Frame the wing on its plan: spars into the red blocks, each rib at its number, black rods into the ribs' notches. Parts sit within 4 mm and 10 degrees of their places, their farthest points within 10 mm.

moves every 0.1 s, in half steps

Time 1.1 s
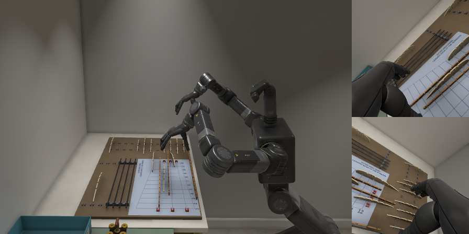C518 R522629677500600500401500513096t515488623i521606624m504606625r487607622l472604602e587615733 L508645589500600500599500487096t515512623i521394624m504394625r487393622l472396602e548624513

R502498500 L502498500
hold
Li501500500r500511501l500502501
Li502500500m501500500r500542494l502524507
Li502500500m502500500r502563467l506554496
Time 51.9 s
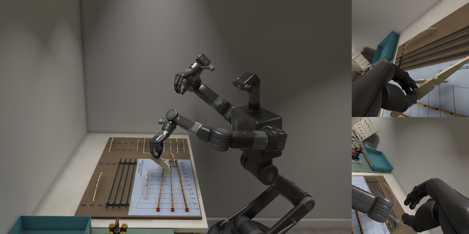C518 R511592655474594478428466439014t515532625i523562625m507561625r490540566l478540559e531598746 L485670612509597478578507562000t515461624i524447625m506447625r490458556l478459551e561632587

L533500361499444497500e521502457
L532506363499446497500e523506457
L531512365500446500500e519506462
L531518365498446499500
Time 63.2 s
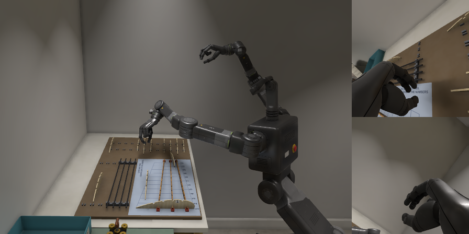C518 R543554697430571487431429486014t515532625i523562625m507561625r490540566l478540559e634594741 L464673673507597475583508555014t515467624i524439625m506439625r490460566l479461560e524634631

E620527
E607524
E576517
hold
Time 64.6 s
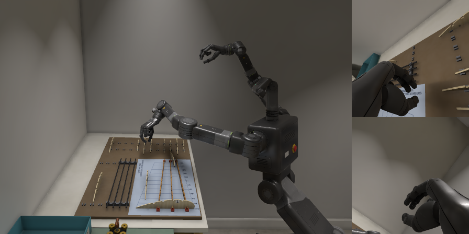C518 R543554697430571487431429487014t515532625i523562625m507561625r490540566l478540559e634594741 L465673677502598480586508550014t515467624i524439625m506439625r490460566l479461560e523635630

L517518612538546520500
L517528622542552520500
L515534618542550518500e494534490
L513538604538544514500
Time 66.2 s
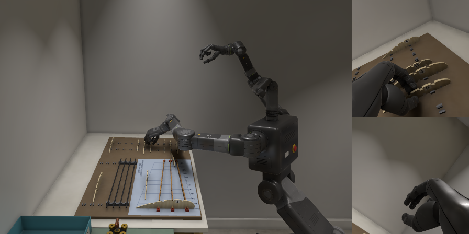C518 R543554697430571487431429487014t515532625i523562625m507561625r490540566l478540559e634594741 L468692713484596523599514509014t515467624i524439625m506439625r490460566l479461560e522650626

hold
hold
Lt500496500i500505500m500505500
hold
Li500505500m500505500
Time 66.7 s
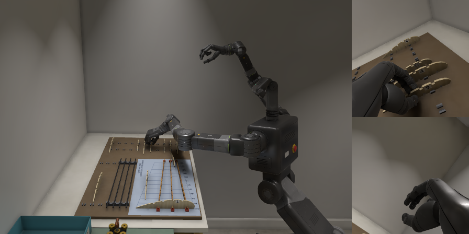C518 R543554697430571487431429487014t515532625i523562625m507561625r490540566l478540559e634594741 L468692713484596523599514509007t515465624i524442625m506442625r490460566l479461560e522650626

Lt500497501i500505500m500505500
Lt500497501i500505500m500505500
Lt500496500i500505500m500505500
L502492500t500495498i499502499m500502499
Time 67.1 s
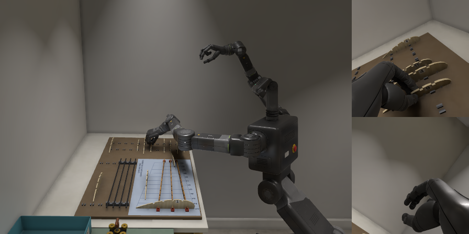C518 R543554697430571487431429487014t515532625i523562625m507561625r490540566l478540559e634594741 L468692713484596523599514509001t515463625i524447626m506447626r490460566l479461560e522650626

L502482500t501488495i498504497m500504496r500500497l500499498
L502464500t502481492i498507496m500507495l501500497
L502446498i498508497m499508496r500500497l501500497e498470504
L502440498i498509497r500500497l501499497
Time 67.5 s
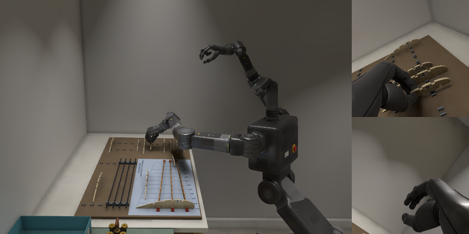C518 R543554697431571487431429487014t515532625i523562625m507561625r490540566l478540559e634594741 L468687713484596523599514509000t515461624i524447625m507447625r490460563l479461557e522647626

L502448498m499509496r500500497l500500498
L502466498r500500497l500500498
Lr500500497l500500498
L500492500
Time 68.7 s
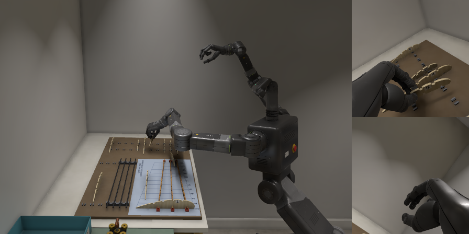C518 R543554697430571487431429487014t515532625i523562625m507561625r490540566l478540559e634594741 L470678704488596525599514494000t515461624i524447625m506447625r490458556l478459551e516644608

L539472368500566498500e498496318
L541476362498570496500
L543484362498572496500
L543492362498572496500
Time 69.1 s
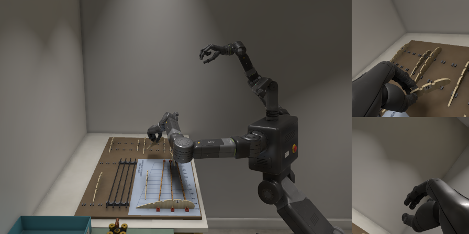C518 R543554697430571487431429486014t515532625i523562625m507561625r490540566l478540559e634594741 L478674676502596526585512449000t515461624i524447625m506447625r490457556l478458551e518643575

L545502364500572496500
L545510368500572498500
L547520368500574498500
L549528372498572498500
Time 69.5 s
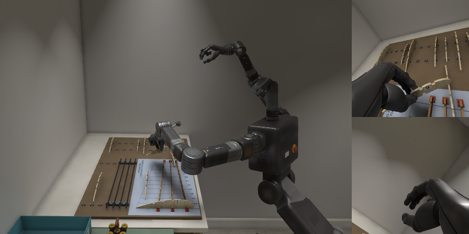C518 R543554697430571487431429486014t515532625i523562625m507561625r490540566l478540559e634595741 L486675654514596523558511419000t515461624i524447625m506447625r490457556l478458551e528644551

L549532376498570496500
L545532392498562496500
L535528412500550498500
L523528444500534498500
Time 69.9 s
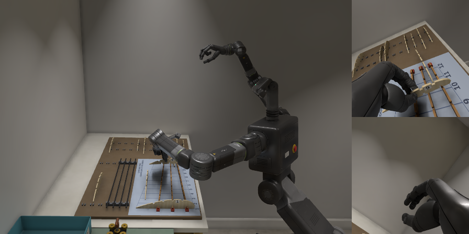C518 R543554697431571487431429486014t515532625i523562625m507561625r490540566l478540559e634595741 L495682629523596513517509402000t515461624i524447625m506447625r490457556l478458551e536644541

L514528470500518498500
L506520492
L504508498498502500500
hold
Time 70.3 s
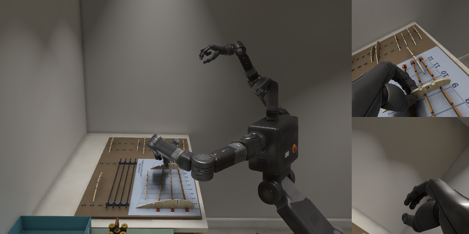C518 R543554697431571487431429487014t515532625i523562625m507561625r490540566l478540559e634595741 L497686626525596511509509401000t515461624i524447625m506447625r490457556l478458551e537644540

hold
hold
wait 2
L502496502
hold
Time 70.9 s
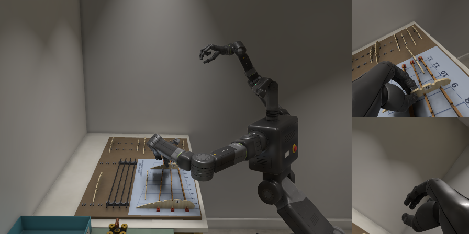C518 R543554697431571487431429486014t515532625i523562625m507561625r490540566l478540559e634595741 L497686626525596511509509401000t515461624i524447625m506447625r490457556l478458551e537644540

hold
L502498500
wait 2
L502500500
L502504500502498500500
L502508500
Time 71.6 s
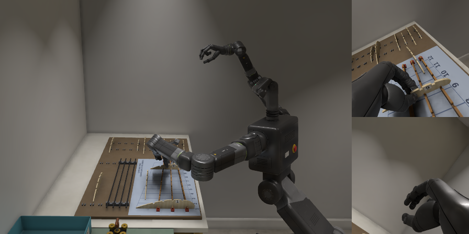C518 R543554697431571487431429486014t515532625i523562625m507561625r490540566l478540559e634595741 L497687626525596512509510401000t515461624i524447625m506447625r490457556l478458551e537644540

L502510500502500498500
L502508500500500496500
L500508502500500496500
L500508500500500496500t503484494
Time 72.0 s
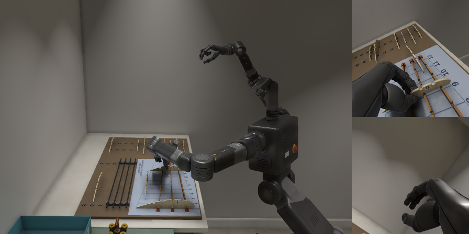C518 R543554697431571487431429486014t515532625i523562625m507561625r490540566l478540559e634595741 L497689626527596512510510401000t515461624i524447625m506447625r490457556l478458551e537645541

L500510500500500496500
L502510500500500496500
L502512500
L502510500500500502500
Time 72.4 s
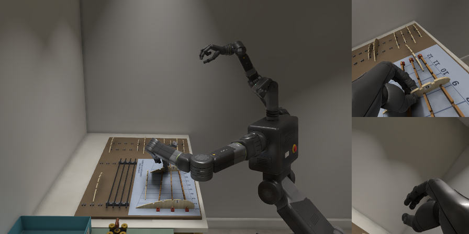C518 R543554697430571487431429486014t515532625i523562625m507561625r490540566l478540559e634595741 L496691626529595512510510401000t516461624i524447625m506447625r490457556l478458551e536645541

L504510500500500504500
L506508500500500506500
L506510500498500506500
L506514500
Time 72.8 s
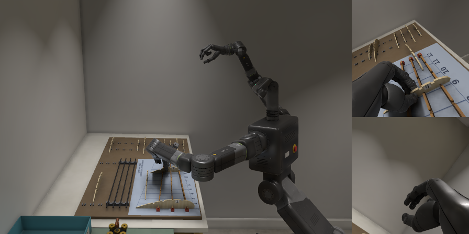C518 R543554697430571487431429486014t515532625i523562625m507561625r490540566l478540559e634595741 L497691626526596512510510401000t516461624i524447625m506447625r490457556l478458551e537645541

L504516500498500504500
L502498500500500500500
L504496500500500500500
hold
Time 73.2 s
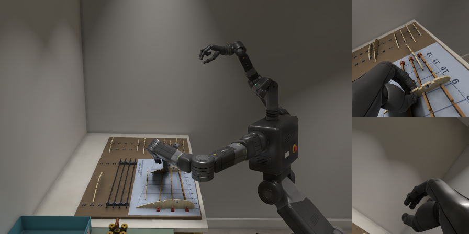C518 R543554697431571487431429487014t515532625i523562625m507561625r490540566l478540559e634595741 L497692626525596512509510401000t516461624i524447625m506447625r490457556l478458551e537645540

hold
hold
hold
L504496502498504502500
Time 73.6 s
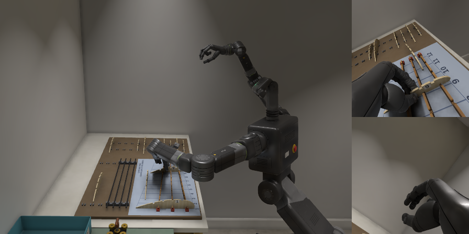C518 R543554697431571487431429486014t515532625i523562625m507561625r490540566l478540559e634595741 L497692626525596512510510401000t516461624i524447625m506447625r490457556l478458551e537645540

L502496502498508502500
hold
L502496500t501484494
hold
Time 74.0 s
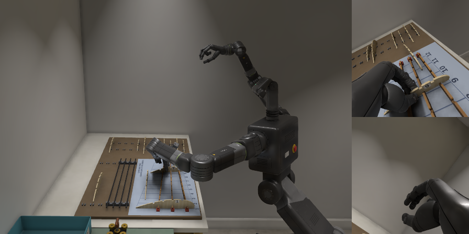C518 R543554697431571487431429486014t515532625i523562625m507561625r490540566l478540559e634595741 L497692626525596511506509401000t516461624i524447626m506448625r490457556l478458551e536645541

hold
hold
L502496500498504500500
L502494500496506500500
L502494500498506500500
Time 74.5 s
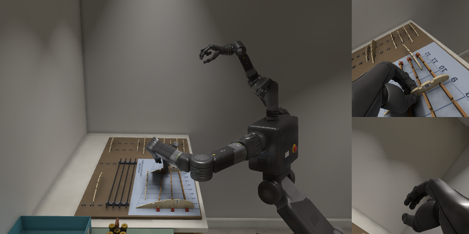C518 R543554697430571487431429486014t515532625i523562625m507561625r490540566l478540559e634595741 L497691626525596509504508400000t516461624i524447626m506448625r490457556l478458551e536645542

hold
hold
hold
L502496502496504500500t500484494m499507496
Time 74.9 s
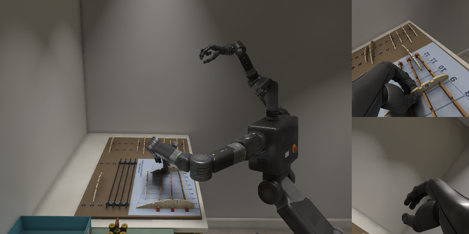C518 R543554697431571487431429486014t515532625i523562625m507561625r490540566l478540559e634595741 L497691626525596509503508400000t516461624i524447626m506448625r490457556l478458551e536646542

L500496502494506500500
L500496502496506500500
hold
hold
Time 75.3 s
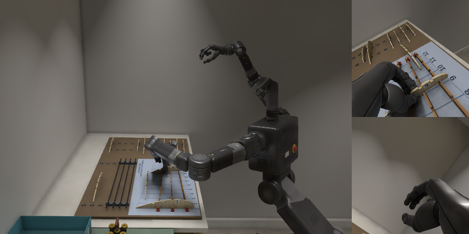C518 R543554697431571487431429486014t515532625i523562625m507561625r490540566l478540559e634595741 L496691626526597506500506400000t516461624i524447626m506448625r490457556l478458551e534646544

hold
L502498502498502502500
L502500502498504502500
L502502502498506502500
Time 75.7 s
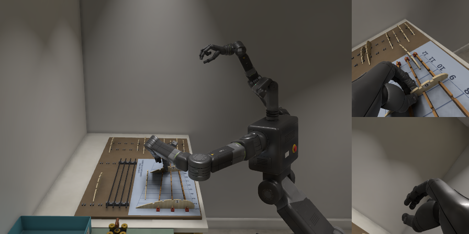C518 R543554697430571487431429486014t515532625i523562625m507561625r490540566l478540559e634595741 L496691626525597505498505400000t516461624i524447626m506448625r490457556l478458551e534646544

L502504502498504504500t499484494
L504504500498504506500
L504504500498502506500
L502506500498500506500
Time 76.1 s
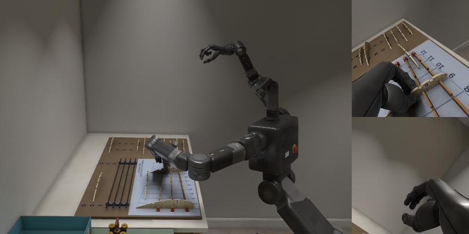C518 R543554697430571487431429486014t515532625i523562625m507561625r490540566l478540559e634595741 L497692626522597503496504400000t516461624i524447626m506448625r490457556l478458551e534646544

L502508500498500506500
L502508498500500506500
L502510500500500506500t498484494m500505497
L502514500
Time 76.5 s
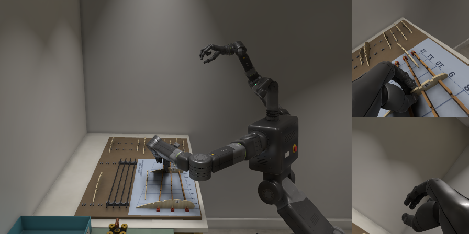C518 R543554697430571487431429486014t515532625i523562625m507561625r490540566l478540559e634595741 L497693626519598503496504400000t516461624i524447626m506448624r490457556l478458551e535646543

L502514500
L502510500
L502502500
hold
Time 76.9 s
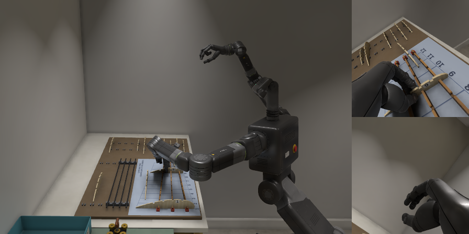C518 R543554697430571487431429486014t515532625i523562625m507561625r490540566l478540559e634595741 L497693626518598503496504400000t516461624i524447626m506448624r490457556l478458551e535646543

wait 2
L502500500t498486495i498507497m499505498
Lt499494498i499503499m500502499
L502498500t500501500i500499500m501500500
Lt500501500i500499500m500499500
Lt500502500i500498500m500498500
L504496500t500502500i500498500m500498500
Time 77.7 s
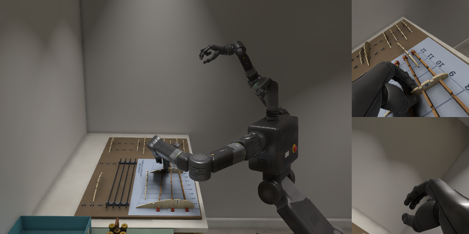C518 R543554697431571487431429486014t515532625i523562625m507561625r490540566l478540559e634595741 L497693626518598503496504400003t516464624i524445626m506446625r490457556l478458551e535646543

L504494500t500504500i500495500m500495500
L504492500t500504500i500494500m500494500r500501502l500501504
L502486500t499502500r500502506l500501503
L502476498i500498500m500497501r500501504l501502506
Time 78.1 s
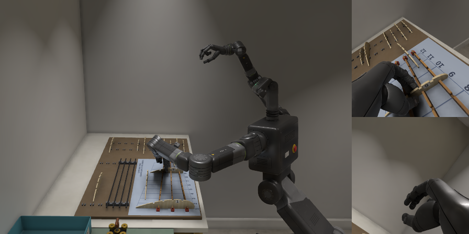C518 R543554697430571487431429486014t515532625i523562625m507561625r490540566l478540559e634595741 L497693626518598503496504400012t516467624i524440626m507441625r490458557l478459553e535646543

L498454494500492500500r500501506l501501504
L494438486500480500500r500501505l500500503
L484442472502460500500r500502503l500500502
L476460460502444500500r500500502
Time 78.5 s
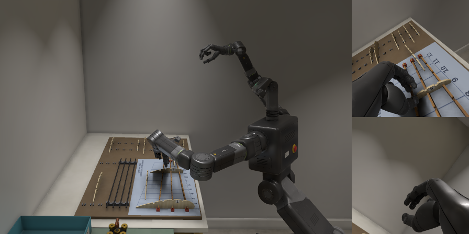C518 R543554697431571487431429486014t515532625i523562625m507561625r490540566l478540559e634595741 L495683624518598505508504400014t515467624i524439626m507439625r490460565l478460558e537644540

L470474450502434500500r500500501
L470478450502432498500
L470480450502430498500
L470484450502430500500l500500501
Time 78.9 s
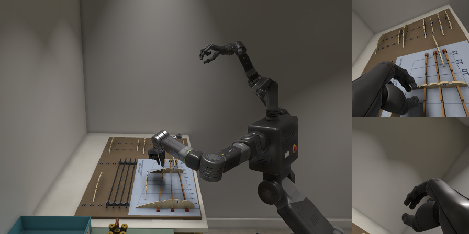C518 R543554697430571487431429486014t515532625i523562625m507561625r490540566l478540559e634595741 L489679614515598514550505414014t515467624i524439626m507439625r490460566l478461559e546640532

L470488450502430500500
L470492450502430500500e540486474
L470496452502430500500e532490480
L470500452502430502500e528490484
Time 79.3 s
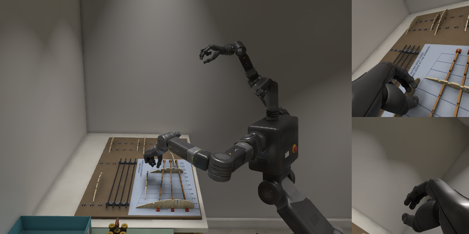C518 R543554697430571487431429487014t515532625i523562625m507561625r490540566l478540559e634595741 L483678606508598519580505440014t515467624i524439626m507439625r490460566l478461560e554637526

L470502452502430502500e520492488
L472506452502430500500
L474504456502434502500
L476508460502442502500
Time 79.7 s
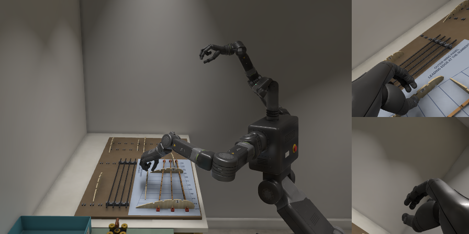C518 R543553697430571487431429486014t515532625i523562625m507561625r490540566l478540559e634594741 L476679596497597522599507487014t515467624i524439626m507439625r490460566l478461560e557635525

L484516474502460500500
L490524486502476500500
L498520494500490500500
hold
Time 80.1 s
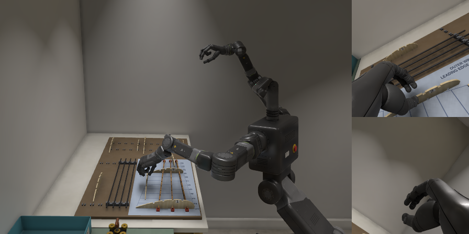C518 R543554697431571487431429486014t515532625i523562625m507561625r490540566l478540559e634595741 L473682592492597522600507506014t515467624i524439626m507439625r490460566l478461560e556635525

L502498500
hold
hold
L502510502500498500500
L504524502
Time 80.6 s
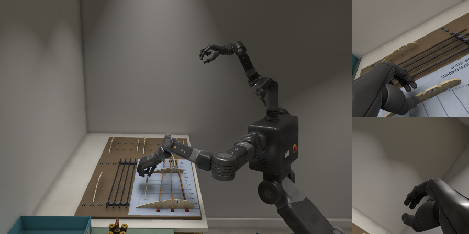C518 R543554697430571487431429486014t515532625i523562625m507561625r490540566l478540559e634595741 L473684592492597522600507507014t515467624i524439626m507439625r490460566l478461560e556635525

L504532502
L504528500
L504516500
L504506500
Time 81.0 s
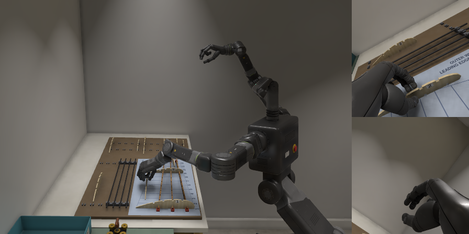C518 R543554697431571487431429486014t515532625i523562625m507561625r490540566l478540559e634595741 L473689592492597522600507507014t515467624i524439626m507439625r490460566l478461560e556635525

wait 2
Lt500495500i500506500m500505500
hold
Lt500495500i500507500m500506500
Lt500496500i500507500m500506500
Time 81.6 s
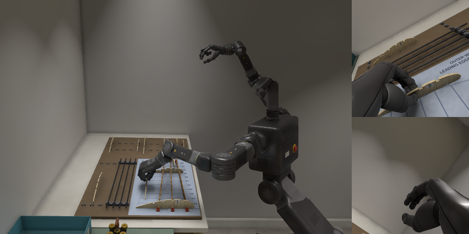C518 R543554697430571487431429486014t515532625i523562625m507561625r490540566l478540559e634595741 L473689592492597522600507507004t515463624i524444626m507444626r490460566l478461560e556635525

Lt500496500m500506500
Lt501496498i499503498m499502498
Lt502488496i498505497m499503497r500500498l501500498
Lt502481492i497507496m499506495r500500497
